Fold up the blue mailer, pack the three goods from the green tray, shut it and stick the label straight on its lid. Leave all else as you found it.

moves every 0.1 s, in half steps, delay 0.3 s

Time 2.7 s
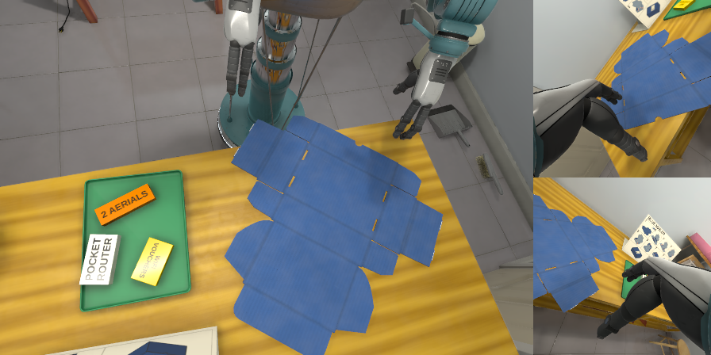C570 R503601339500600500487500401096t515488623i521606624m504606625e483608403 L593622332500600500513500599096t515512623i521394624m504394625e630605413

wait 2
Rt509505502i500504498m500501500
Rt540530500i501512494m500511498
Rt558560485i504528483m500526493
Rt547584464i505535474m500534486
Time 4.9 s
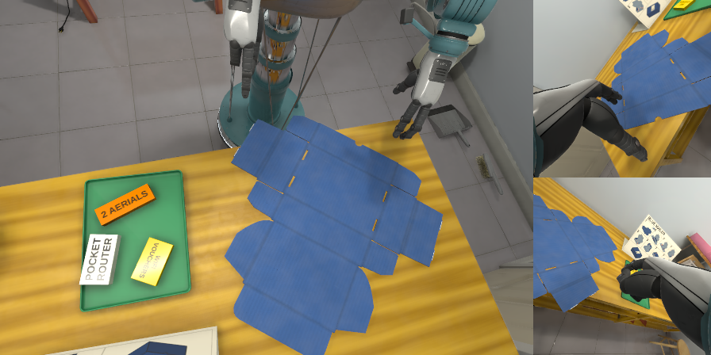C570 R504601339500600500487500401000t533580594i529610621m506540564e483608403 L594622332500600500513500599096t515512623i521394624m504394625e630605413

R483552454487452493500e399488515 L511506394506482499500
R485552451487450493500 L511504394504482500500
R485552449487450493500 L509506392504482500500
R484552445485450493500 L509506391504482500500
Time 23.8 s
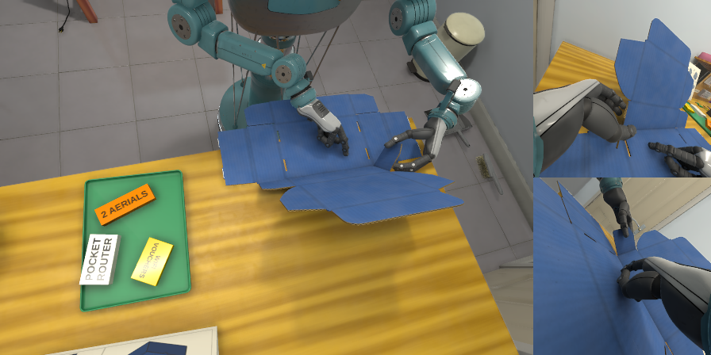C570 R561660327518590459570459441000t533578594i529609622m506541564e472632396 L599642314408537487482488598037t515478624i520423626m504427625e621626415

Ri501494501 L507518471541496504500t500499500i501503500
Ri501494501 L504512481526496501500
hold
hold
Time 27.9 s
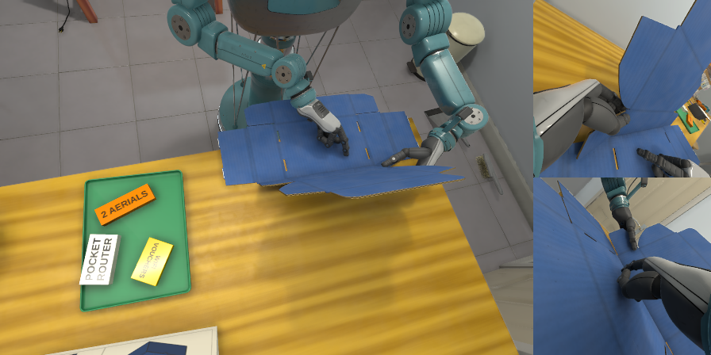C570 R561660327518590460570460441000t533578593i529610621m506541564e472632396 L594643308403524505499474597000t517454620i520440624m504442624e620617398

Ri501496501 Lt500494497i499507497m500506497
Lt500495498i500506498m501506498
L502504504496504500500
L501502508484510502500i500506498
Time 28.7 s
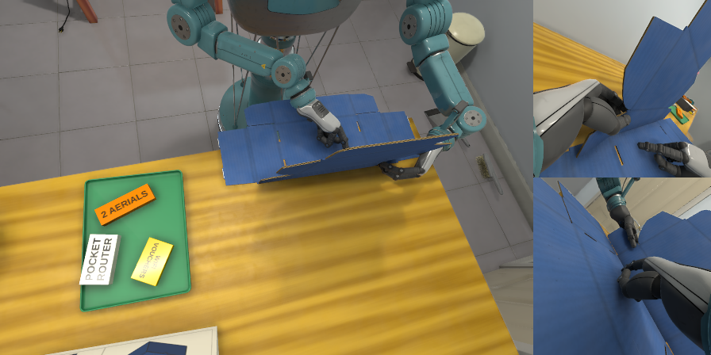C570 R561661327518590460570460441000t533579593i529610621m506541564e472632396 L593642311404526510508492599000t517455621i521440624m505442625e620617397

L497508528483506490500i500507498
R496524502 L497512530485498490500t500493497e501530548
L497516532487492489500i500505498e504534560
Ri501495502 L495520533489490491500e502530562
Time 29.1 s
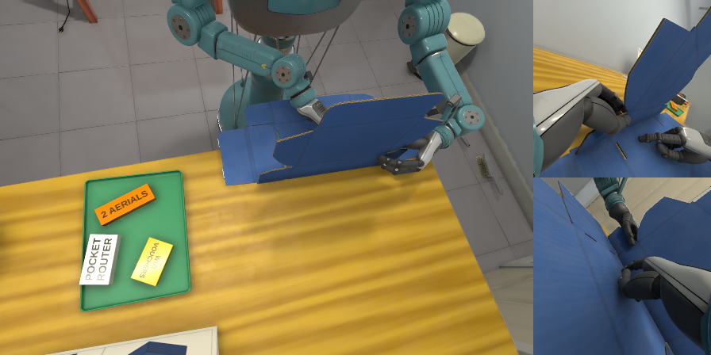C570 R561661327518590460570460441000t532579593i528610621m506541564e472632396 L593642315406533511515509598000t516456621i521440624m504441625e620618398

Rt501493507 L495520527493492493500m500509497e501522548
L498518518t501492497
Lt502490496i500505498m500512496
Li499507498
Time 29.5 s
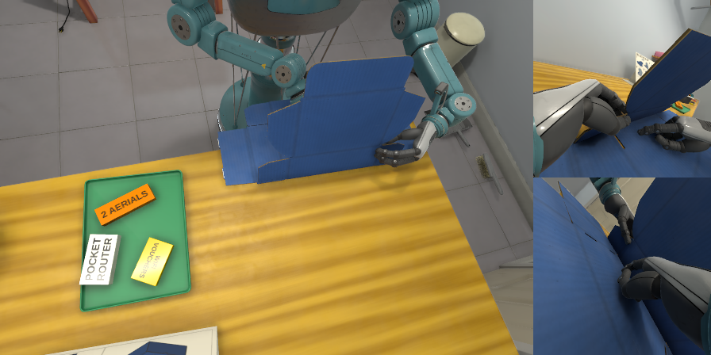C570 R561660327518590460570460441000t532579593i528610621m506541564e472632396 L592644320408540501510520598001t515456622i521441624m505438626e620624409

hold
L500512504508500501500t501495498i500503499m500506498
L504506502511496505500t499500500i501499500m499500500
Rt502493507i502494502 L508502497515492508500t500501500m500499500
L509500489521490510500t500502500i500498500m500499500
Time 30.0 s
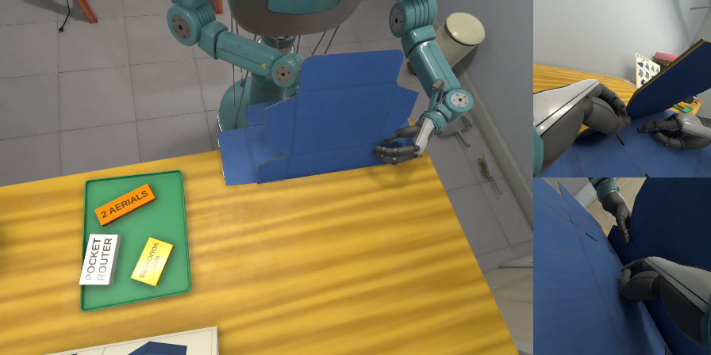C570 R561660327518590460570460441000t532579592i528610621m506541564e472632396 L592644321409541499508521597002t515456622i521442624m505437626e620625412

L506498483529488509500t500503500i500499499m500499499
L506496477537484508500t500503500i499499499m500499499
L505496475541482508500t500513502i499492500m500494499
L503498474541482508500t500518502i499486501m500490499
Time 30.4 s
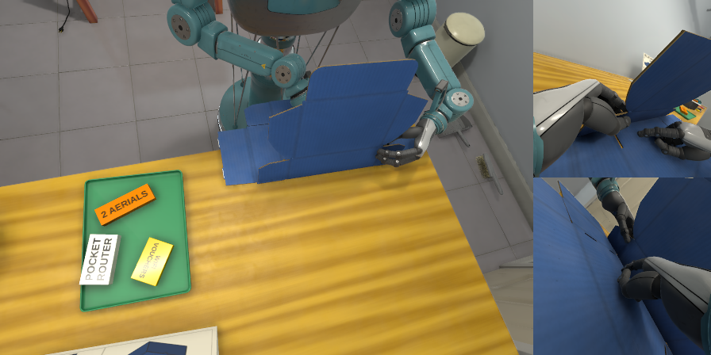C570 R561661327518590460570460441000t533579592i529610621m506541564e472632396 L593643319406535498501510599007t515458622i522437625m505434627e620626413

L503500472539480506500t500516502i500485501m499491499
Ri500494502 L503504474537480504500t500510501i500489500m499497500
L503508474535484504500i500494500m500501500
Rt501494507 L503512472533486507500i500501500m500503500
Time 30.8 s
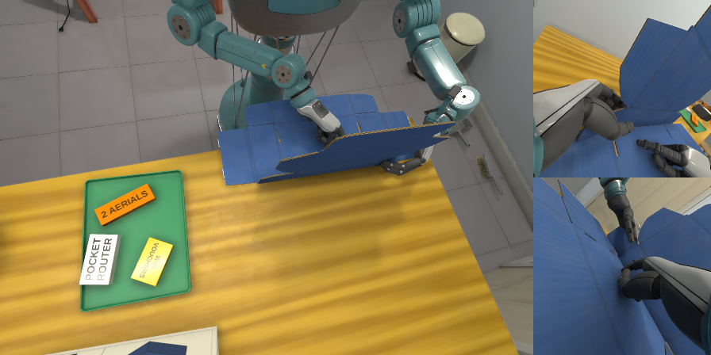C570 R561661327518590460570460441000t533579592i529610621m506541564e472632396 L594642314405531495489481598031t515472624i521426625m505426625e622624411

R496522502 L526510481527490505500t500501500i500506500
R496518502 L564504497514496503500i500508500
R496516502t501493507 L597498508i500506500m500501500
L606498513m500501500
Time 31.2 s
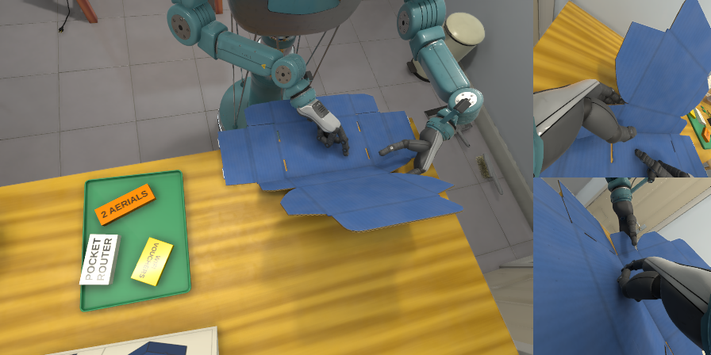C570 R561661327518590460570460441000t533579593i529610621m506541564e472632396 L594643309404528492480458588041t515478624i521419625m504425625e623622407

R496516504 L600488518495506494500
L593474524486516483500t501501500
Rt500494506 L576454532479526474500
L554432539475530468500
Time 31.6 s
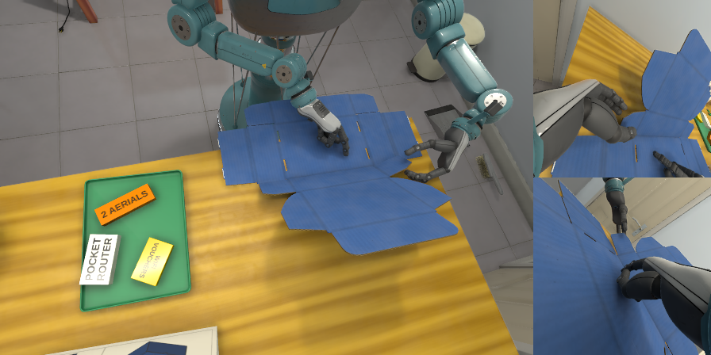C570 R561660327517590460570460441000t533578594i529609621m506541564e472632396 L614643310404528492479455587037t515479624i521427625m504426625e630617404

Rt500495505 L530436533479526474500
L512468519
hold
L500502498500500500500
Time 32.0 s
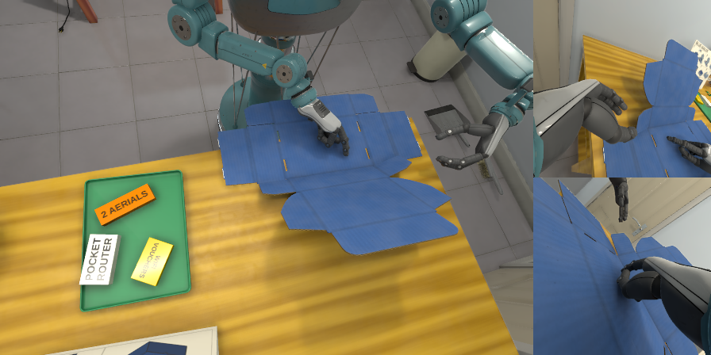C570 R561660327517590460571460441000t533578594i529609622m506541564e472632396 L629632318411546503488472595037t515479624i521427625m504427625e640611405

Ri500496501
Lt504498501i500496501m500499500
Lt529484498i501480500m500487503
L500500500t548463485i503458493m500462502
Lt546445468i505443477m500443492
Rt501496505 Lt519438456i504455476m500441478
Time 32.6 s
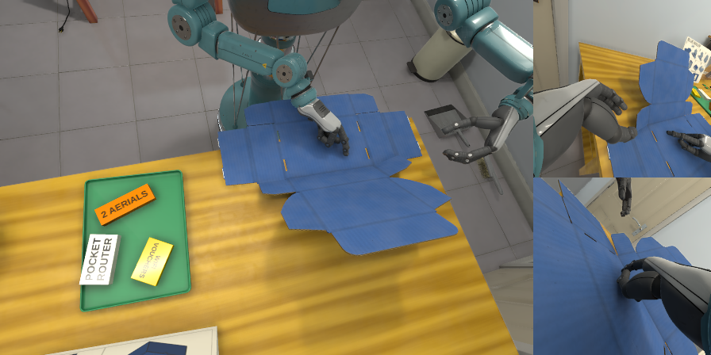C570 R561660327517590460570461441000t532578594i529609621m506541564e472632396 L629630319413548505491474596038t516479624i521426625m504427625e642610406

Ri501496502 Lt495450462i503477483m500463480
Lt486471478i501491492
Lt490488492i501498498m500498498
Lt497504507i501506506m501526515
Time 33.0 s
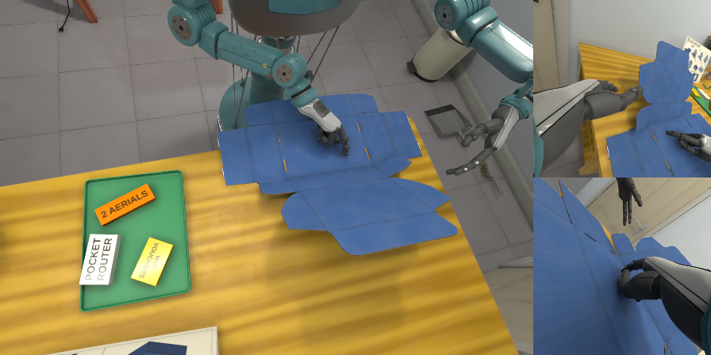C570 R561660327517590460571461441000t532578594i528609621m506541564e472632396 L629630319413548505491474596042t571426596i525368608m504369620e643610407

Lt492512514i502518515m501580512
Lt484518517i502523516m501601471
Lt475518512i502517511m501574444
Lt482511506i501511506m501528450
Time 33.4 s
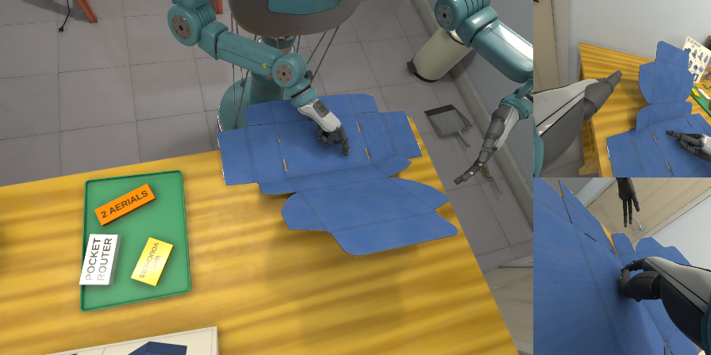C570 R561660327517590460571461441000t533578594i529610622m506541564e472632396 L629630319413548505491474596023t559399576i527362603m504359613e643610407

Lt490503499i500508504
Lt498503500m500500493
Ri501496501 Lt500503502m500499494
R496508502t501495505 L500506498498504498500t500503502
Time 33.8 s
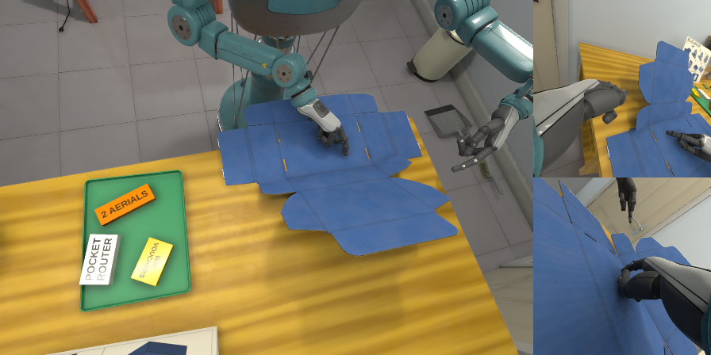C570 R561660327517590460571460441000t533578594i529610622m506541564e472632396 L629630319413548505491474596000t535418594i529384619m505461574e643610407

R496490502 L500518496495510492500t500502501
R492480499505492506500t501495504 L500526496495514490500
R483480496509480505500t500499501i500497501 L500526496493514489500
R475486493511470507500t499503497i499502499 L500526496493514489500
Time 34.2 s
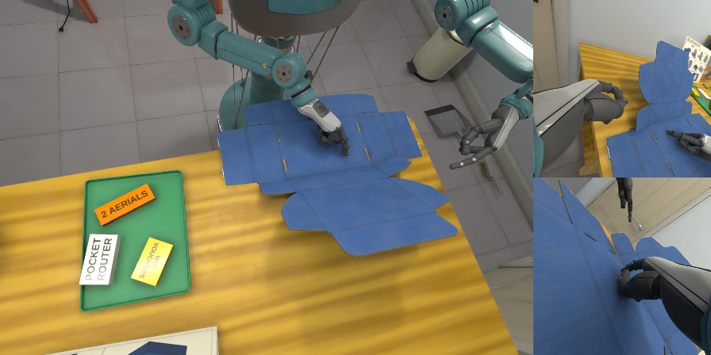C570 R561660327516590460571461441000t533578595i529610621m506541564e472632396 L629630319413549505492475596000t533421595i529390622m506460564e642610406

R473490493513468507500t499504496i499503499 L500526496493516489500
R477490492513468505500i499503499 L500526496493516489500
R479490490513466505500 L500526496493516489500
R477492490513466507500i500501500 L500526496493514489500
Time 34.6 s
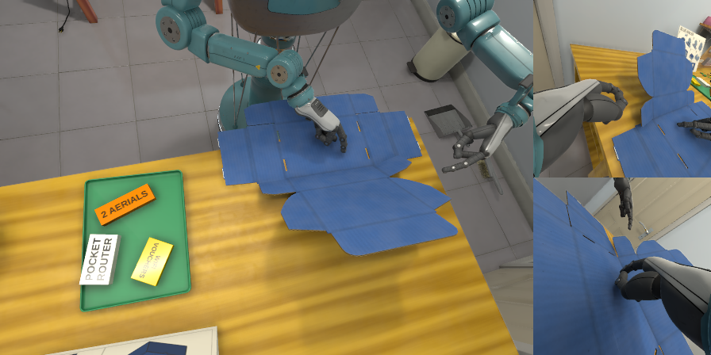C570 R558657327517593466579467448000t533575598i529606622m506541564e465628387 L629636319418556511500480598000t533422595i529390622m506460564e642608403

R477492490515468507500 L499526494493514489500
R479492490515468505500 L501526494491516487500
R483492490515468505500 L501524494491516487500
R483492490513468505500 L500526496493514489500
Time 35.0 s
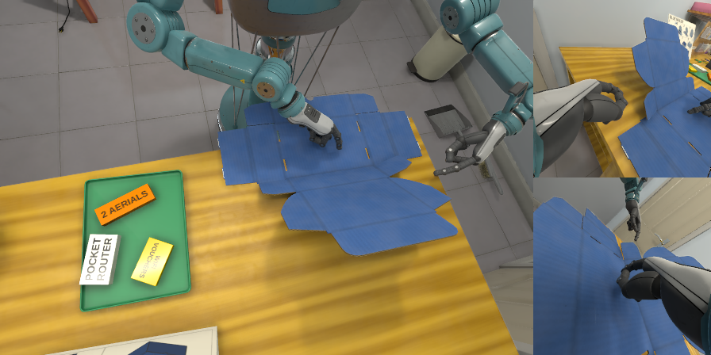C570 R553655325519596479591474467000t533578595i529609621m506541564e456617372 L630642318424563517510485598000t533422595i529390622m506460564e641605398

R485492492513468505500 L499524494493514489500
R489498493511474505500 L497524494495512490500
R496510496 L496524496497508494500
R500522502 L485520495498504498500
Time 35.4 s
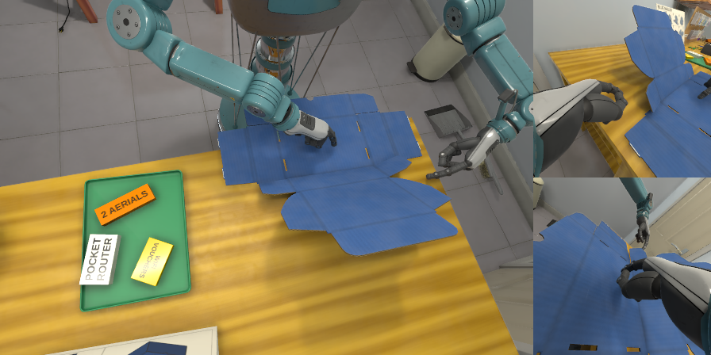C570 R549653324519598492597480486000t533578595i529610622m506541564e453607362 L630647317432570521520490597000t533422595i529390622m506460564e639602393

R500526502502500500500 L469512495
R500526500 L455508497
R500524500 L449506497
R500522502 L459492510
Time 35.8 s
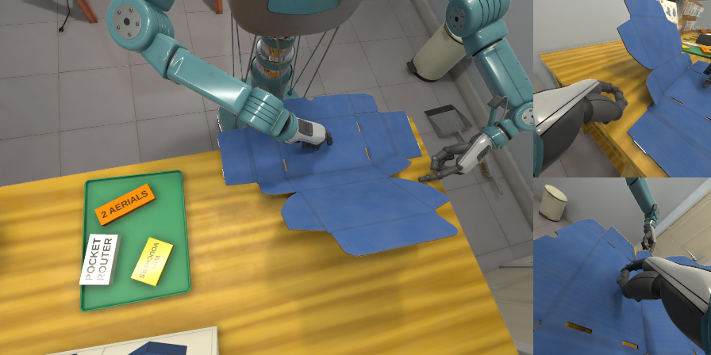C570 R547655323517599499598483497000t533578595i529610622m506541564e455606360 L629652316437574524526491596000t533422595i529390622m506460564e637599389

L475472533
L485462548
Ri499496501 L483466548500500500500
L476472539
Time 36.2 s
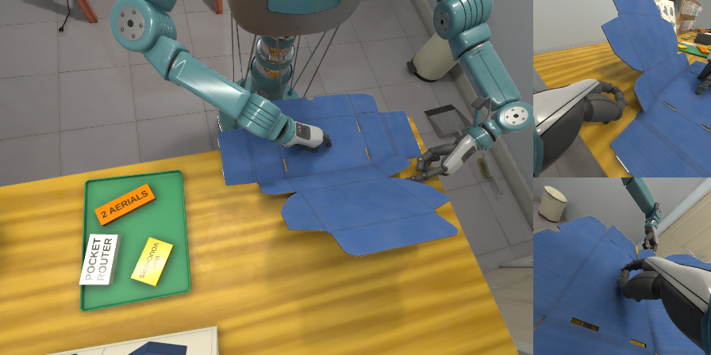C570 R547658323519598500598481497000t533578595i529612621m506541564e456607361 L619653316437574524526491596000t533422595i529390622m506460564e635607394

L471476531
R500514502 L464478524
L459480516
Ri499496502 L457486509
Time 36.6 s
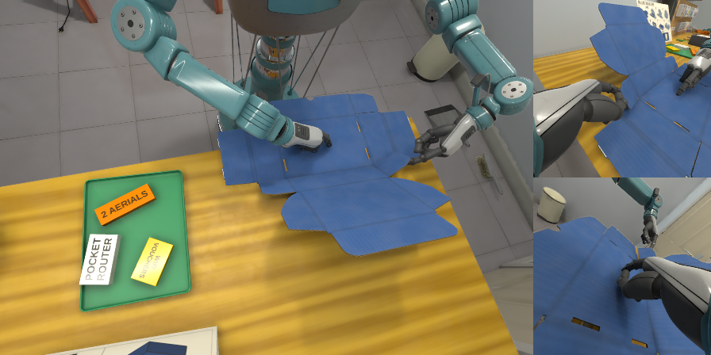C570 R547659323520598500598480497000t533578595i529612620m506541564e456607361 L615646326438575523525491596000t533422595i529390622m506460564e638614407

L454492503
Ri499495502 L453496495
Ri499495503 L453500489
L456508484
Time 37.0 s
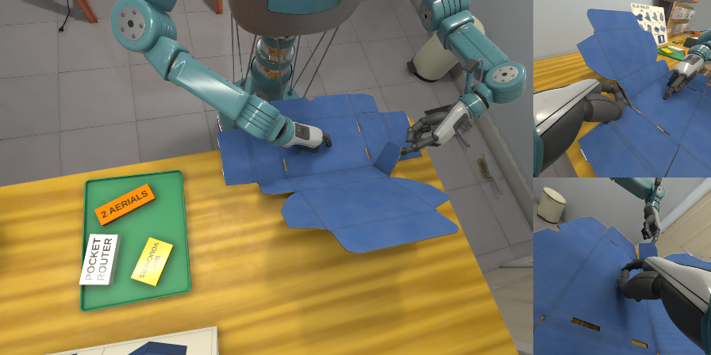C570 R547659323520598500598480497000t533578595i529612620m506541564e456607361 L607641330437574523525491596000t533422595i528390621m506460564e637617412

Ri499494503 L460512480i501500499
L472512481
Ri499495502
L515496505i501500500
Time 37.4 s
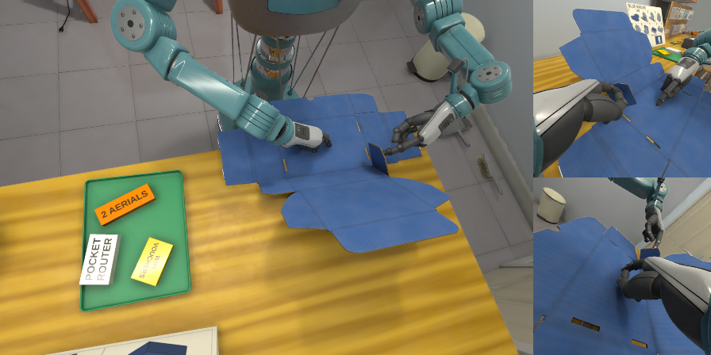C570 R547658323521598500598479497000t533578595i529611621m506541564e456607361 L597641328437574523526491596000t533422595i528390622m506460564e633619410

L544482520
L569482523
L580492512
L564500501i499499500
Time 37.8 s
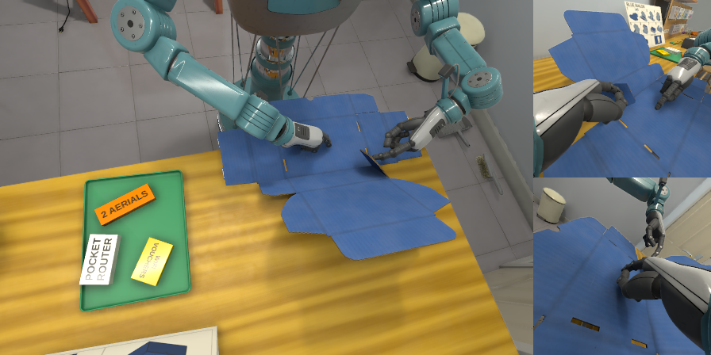C570 R547658323521598500598479497000t533578595i529611621m506541564e456607361 L594642327437574523526491596000t533422595i529391621m506460564e631619409

L534502496
L510502499
hold
hold
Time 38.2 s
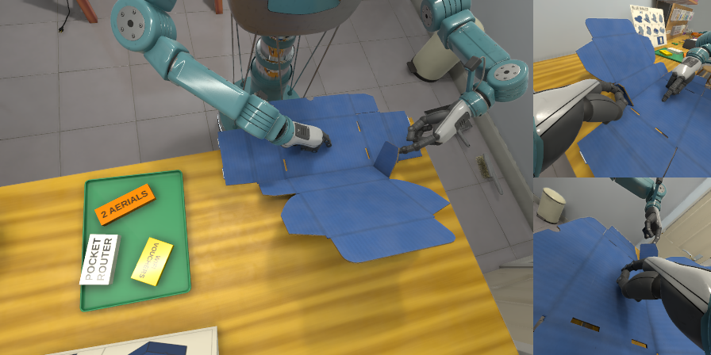C570 R548658323521598500598479497000t533578595i529611621m506541564e456607361 L609640330437574523526492596000t533422595i530391621m506460564e638616411

hold
L500500542485506495500
Ri499495501 L499498585469512491500
Ri499495501 L497498605463516490500
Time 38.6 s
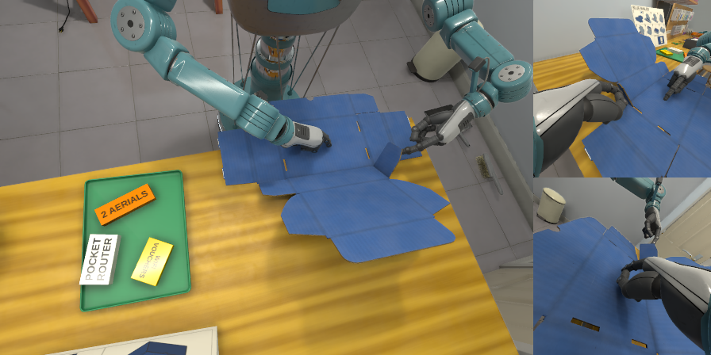C570 R547658323521598500598479497000t533578595i529611621m506541564e456607361 L610640330437574523526492596000t533422595i529390621m506460564e638616411

Ri499494501 L488500602463516492500
L469512590463516492500
Ri499493502 L450524582463516492500
L437530573463516492500
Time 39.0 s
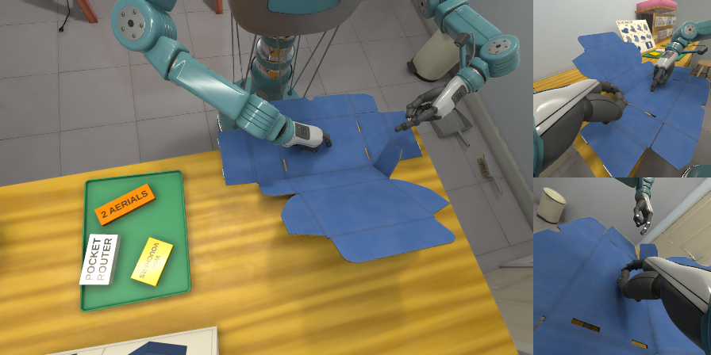C570 R548658323521598500598479497000t533578595i529611621m506541564e456607361 L609640346444582512534510594000t533422595i529390621m506460564e640620428

L433534569463516490500
L432534565463516490500
Ri499493503 L432532563463518490500
L432532563463516490500e440494579
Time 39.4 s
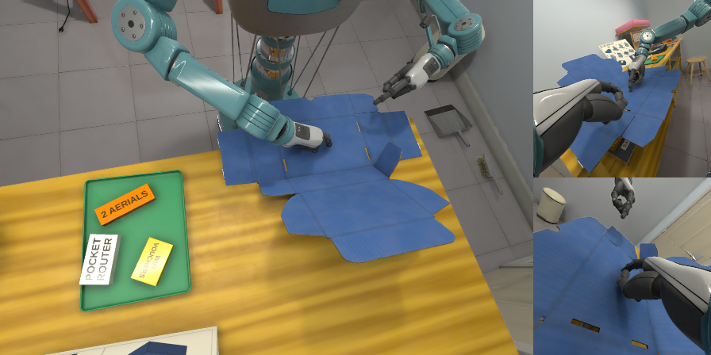C570 R548658323520598500598480497000t533578595i529611620m506541564e456607361 L599644363450586494545532583000t533422595i529390621m506460564e635623451

L434536557463516490500e437490571
Ri499493503 L439558534463516492500
L450582507461516490500
Ri499492504 L460598482461516490500
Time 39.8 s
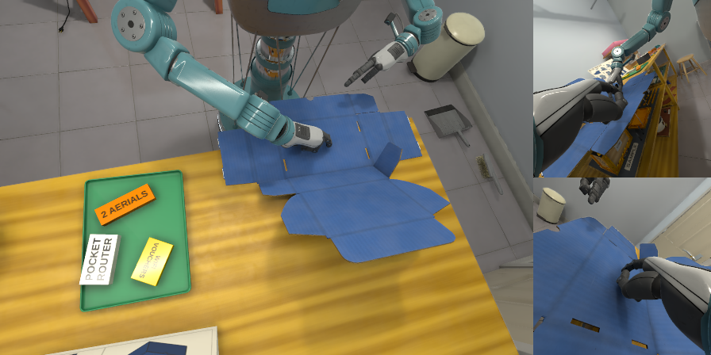C570 R548658323521598500598479497000t533578595i529611620m506541564e456607361 L585651376455586475557549566000t533422595i529390621m506460564e623623470

Ri499493503 L469596471465516490500
Ri499493503 L482562478477510492500
hold
L500502498
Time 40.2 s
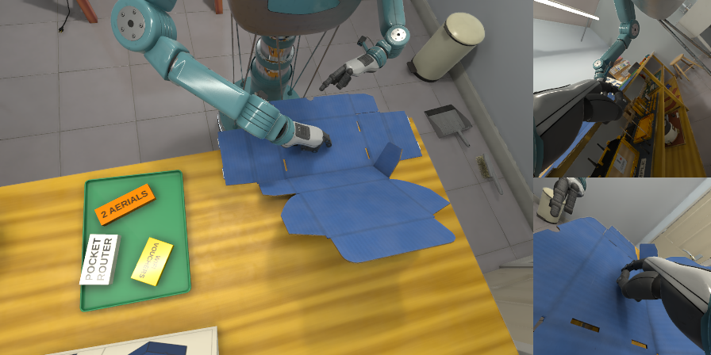C570 R548658323521598500598479497000t533578595i529610621m506541564e456607361 L574668376456579457567561543000t533422595i529390621m506460564e612624473

hold
L502500496
L504494483
Ri499494502 L507486473
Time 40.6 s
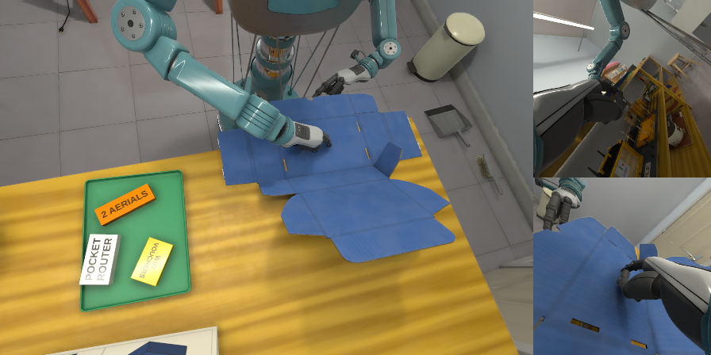C570 R548658323521598500598479497000t533578595i529610621m506541564e456607361 L573673374457577453569562537000t533422595i529390621m506460564e609627468

L506472479498494498500
L501458492496488496500
Ri499493502 L500452496495484494500
L501452492495482490500e481490528
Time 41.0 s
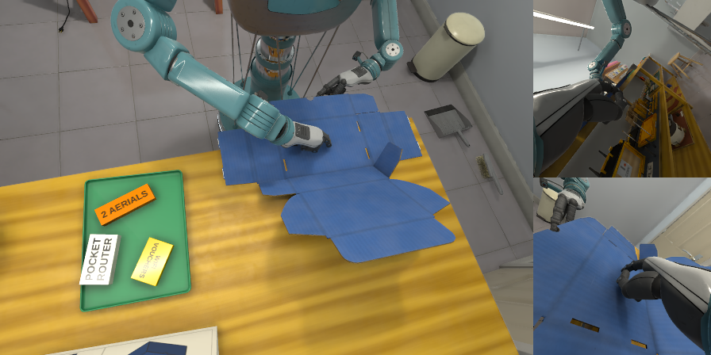C570 R548658323521598500598479497000t533578595i529610621m506541564e456607361 L574671370457577453570561537000t533422595i529390621m506460564e610628466

L503450486497484488500e482494520
L504448479501488488500m500500501e488500505
L505450471505494489500
L508456461509498493500i498496499
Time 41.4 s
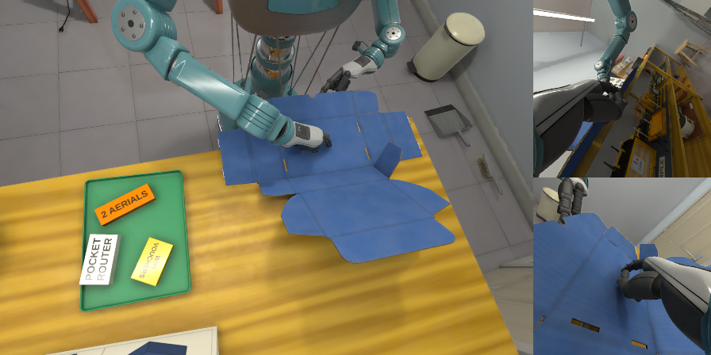C570 R548658323521598500598479497000t533578595i529610621m506541564e456607361 L574662369467578446569559543000t533422595i529392622m506460563e608626472

L510464457511500493500i498495499
Ri500492503 L511474455511500493500i497495498
L511484455511500493500m500499500
L510490457511500493500i496496498
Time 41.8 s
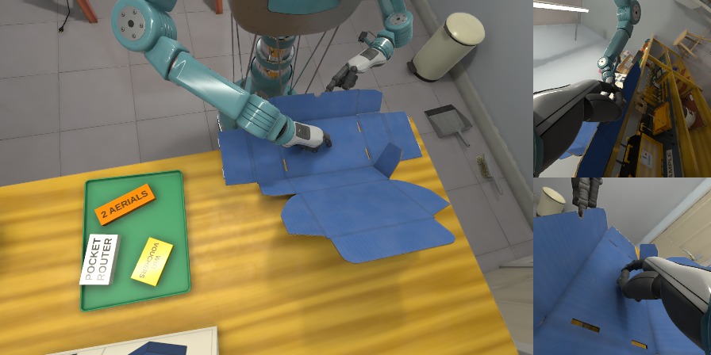C570 R548658323520598500598480496000t533578595i528610621m506541564e456607361 L575652364475582448571552547000t533422595i531392622m506460564e608627470

L508496459511500491500
L508500461513500491500i496498500e516510442
L508506463513500493500i496500500e528504445
Ri500491503 L508510465513500493500e523502449
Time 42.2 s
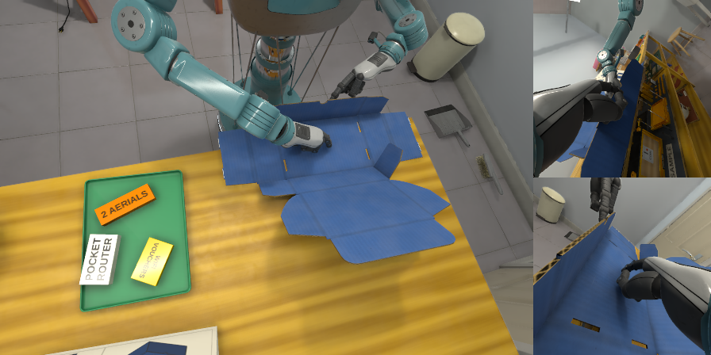C570 R548658323520598499598480496000t533578595i528611621m506541564e456607361 L577648356479586454575544549000t533422595i530389620m506459564e610631458

L507514469511500491500m500501500
L505516471511500491500
L504514481i499503501
L503508494i500503502
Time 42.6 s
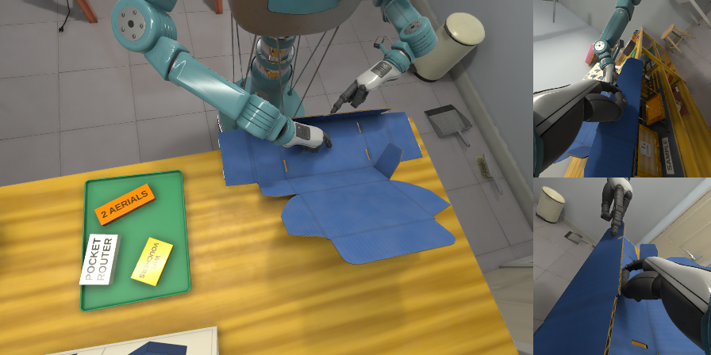C570 R548658323520598499598480496000t533578595i528611621m506541564e456607361 L579649349483591462578536552000t533422595i528386619m506459564e615632447

Ri500490503 L499500510498498502500
L497496524492498505500i500505502
L496496535489498507500i500505502
Ri501491503 L494498539487496509500i500505502
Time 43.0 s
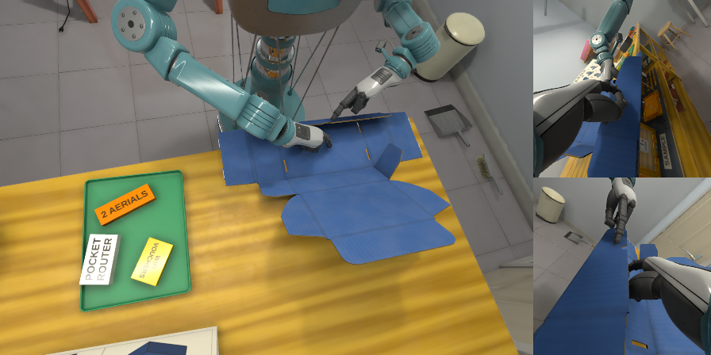C570 R548658323521598499598479496000t533578595i528610621m506541564e456607361 L579650347485592464578533553000t533422595i528386620m506460564e615632442

L492504541487496509500i499504502
L490510543487498509500i499503501
L491520547487498511500e489480571
L491526547489496509500i500499499e489478568
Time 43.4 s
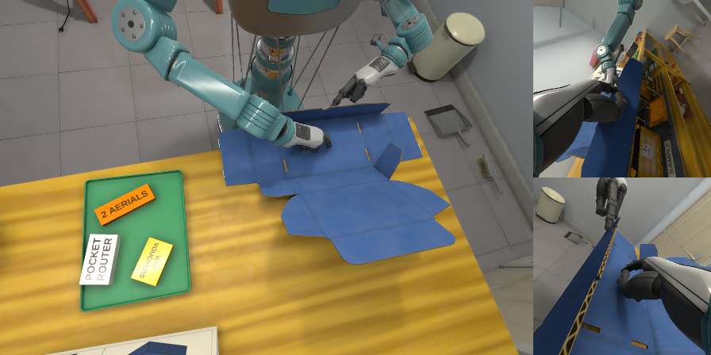C570 R548658323521598499598479496000t533578595i528610621m506541564e456607361 L578649354480587456575543551000t533422595i529391622m506460564e614631453

Ri500490504 L493518531493496507500i501497499e494484543
L497508510e500494516
hold
Ri501491503
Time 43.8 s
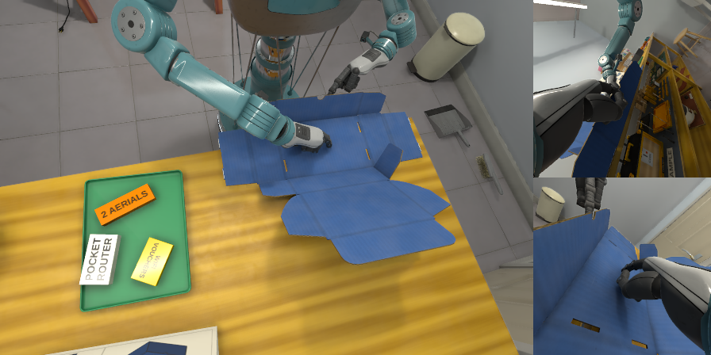C570 R548658323521598499598479496000t533578595i529610621m506541564e456607361 L576652364475582448571552548000t533422595i528393622m506460564e613627467

Ri501492503
hold
Ri500492502 L500500500
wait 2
Ri500490503
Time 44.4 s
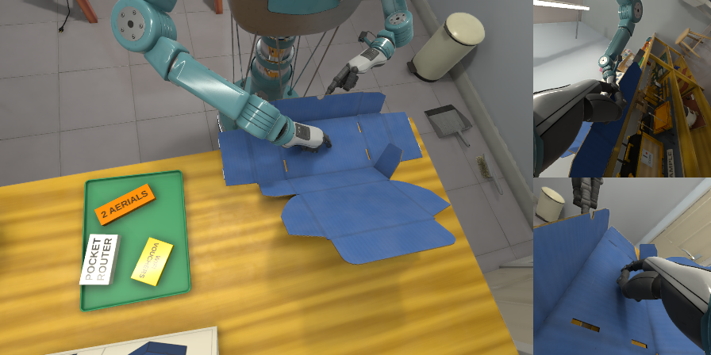C570 R548658323521598499598479496000t533578595i529610622m506541564e456607361 L575653364475581447570553548000t533422595i529390622m506460564e613626469

Ri500490503
hold
L519504504502502500500
L554508513506504499500
L580510518508502499500e555478510
L590512519506502501500e553476511
